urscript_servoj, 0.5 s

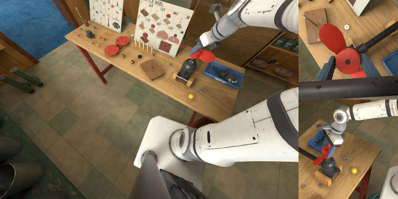R joints -5 -2 116 22 50 -55, 495 105 241, 27 31 -91, 74 -67 -1, 55. Torso joints 393. Camera -19 172 602, 40 16 -90, 36 -93 0
servoj([-0.0952, -0.0329, 2.0313, 0.3802, 0.8648, -0.9519])
rq_move(128)
set_torso([0.393])

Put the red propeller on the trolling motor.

servoj([-0.0949, -0.0022, 2.0956, 0.4152, 0.7765, -1.0027])
rq_move(151)
